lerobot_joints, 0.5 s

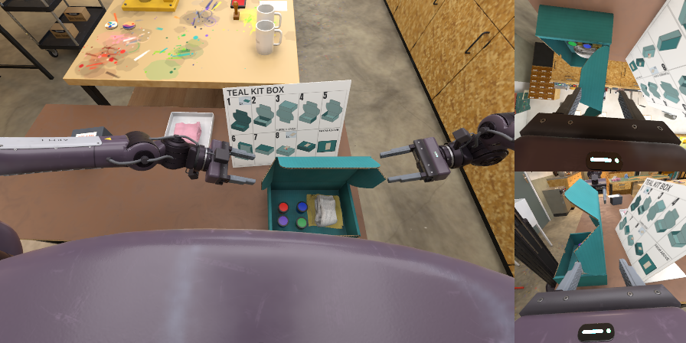R joints 81 69 -115 67 -63 74 -6, 418 -362 209, -5 91 -42, 100 6 0, 70. L joints 77 61 -118 114 -6 22 52, 393 35 210, 5 -90 -43, 100 6 -1, 70. Torso joints 830. Base. Camera 118 2 741, 45 2 -89, 5 -100 0
{"right_j1.pos": 80.5, "right_j2.pos": 69.1, "right_j3.pos": -114.8, "right_j4.pos": 67.2, "right_j5.pos": -62.8, "right_j6.pos": 74.2, "right_j7.pos": -6.1, "right_grip.pos": 63, "left_j1.pos": 76.8, "left_j2.pos": 60.7, "left_j3.pos": -117.8, "left_j4.pos": 113.7, "left_j5.pos": -5.5, "left_j6.pos": 22.3, "left_j7.pos": 52.1, "left_grip.pos": 63, "t1.pos": 830.1, "forward.pos": 0.0, "left.pos": 0.0, "turn_left.pos": 0.0}

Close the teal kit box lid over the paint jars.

{"right_j1.pos": 75.7, "right_j2.pos": 73.6, "right_j3.pos": -107.8, "right_j4.pos": 73.9, "right_j5.pos": -58.2, "right_j6.pos": 69.5, "right_j7.pos": -2.5, "right_grip.pos": 63, "left_j1.pos": 75.6, "left_j2.pos": 59.7, "left_j3.pos": -117.7, "left_j4.pos": 115.3, "left_j5.pos": -4.0, "left_j6.pos": 18.5, "left_j7.pos": 49.6, "left_grip.pos": 63, "t1.pos": 830.1, "forward.pos": 0.0, "left.pos": -0.1, "turn_left.pos": 0.0}
